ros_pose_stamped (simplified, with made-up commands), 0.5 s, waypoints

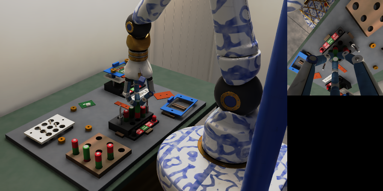R 388 -26 122, -1 0 -100, 97 26 -1, 12, tips 0 -12 146, 12 7 146, -13 8 146. Base. Camera -161 666 630, 53 -70 -48, -79 -61 2
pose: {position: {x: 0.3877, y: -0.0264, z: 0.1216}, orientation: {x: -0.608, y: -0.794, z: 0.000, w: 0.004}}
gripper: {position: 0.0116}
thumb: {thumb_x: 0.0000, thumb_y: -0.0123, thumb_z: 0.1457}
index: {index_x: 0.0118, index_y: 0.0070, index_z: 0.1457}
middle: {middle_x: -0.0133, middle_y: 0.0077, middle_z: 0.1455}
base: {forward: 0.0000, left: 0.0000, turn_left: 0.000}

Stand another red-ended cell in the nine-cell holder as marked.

pose: {position: {x: 0.3862, y: -0.0254, z: 0.1168}, orientation: {x: -0.611, y: -0.791, z: 0.001, w: 0.001}}
gripper: {position: 0.0000}
thumb: {thumb_x: 0.0000, thumb_y: 0.0025, thumb_z: 0.1373}
index: {index_x: -0.0065, index_y: -0.0037, index_z: 0.1331}
middle: {middle_x: 0.0057, middle_y: -0.0025, middle_z: 0.1344}
base: {forward: 0.0002, left: -0.0001, turn_left: 0.000}
